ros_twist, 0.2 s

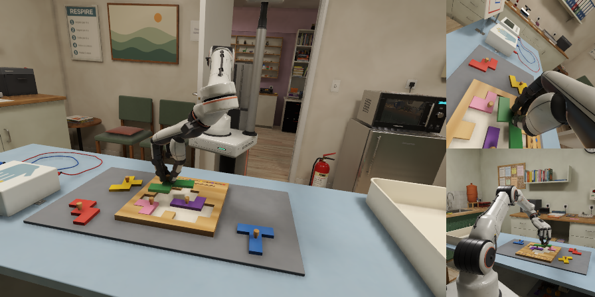R 671 189 94, -5 -7 -100, 5 -100 7, 4, tips 21 53 177, 34 78 179, 9 78 178, -14 58 86, -30 57 78. Base. Camera 1149 615 404, -84 -43 -32, -48 88 7

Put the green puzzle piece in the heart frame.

twist: {linear: {x: 0.018, y: -0.062, z: -0.057}, angular: {x: -0.04, y: -0.03, z: -0.47}}
gripper: {position: 0.000}
thumb: {thumb_x: 0.000, thumb_y: 0.000, thumb_z: 0.000}
index: {index_x: 0.000, index_y: 0.000, index_z: 0.000}
middle: {middle_x: 0.000, middle_y: 0.000, middle_z: 0.000}
ring: {ring_x: 0.000, ring_y: 0.000, ring_z: 0.000}
little: {little_x: 0.000, little_y: 0.000, little_z: 0.000}
cmd_vel: {linear: {x: 0.000, y: 0.000}, angular: {z: 0.00}}
